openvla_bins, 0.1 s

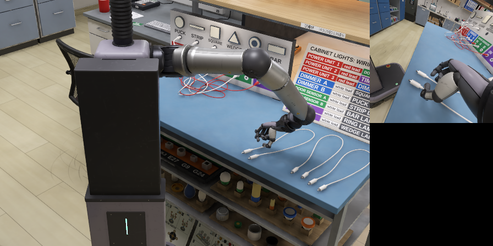R 270 77 1590, -41 86 29, -46 -47 76, 13, tips 14 22 90, 14 57 92, 5 37 62, -9 33 56. Base. Camera 1796, 1 -85 -52

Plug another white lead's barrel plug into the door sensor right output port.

125 135 130 128 127 127 40 128 128 128 128 128 128 128 128 128 128 128 128 128 128 128
